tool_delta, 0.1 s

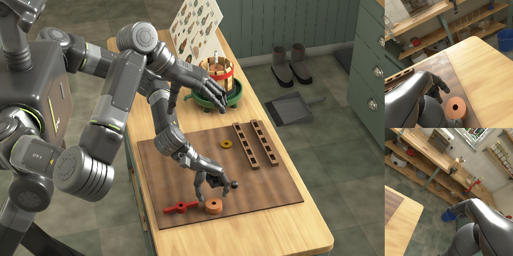R -25 843 1156, 7 100 -6, 100 -7 6, 96, tips 15 -12 123, 21 106 124, 4 106 125, -13 107 122, -28 104 102. L 12 1291 1324, 7 97 -24, -97 0 -24, 37, tips 15 -11 124, 15 -82 125, 6 -44 74, -10 -41 66, -21 -39 60. Base. Camera 1357, -2 62 79, 100 4 0

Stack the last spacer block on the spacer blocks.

R500500500500500500500t500500500 L498499508500500500495t500495500i500505500m500500500r500500500l500500499 B500500500
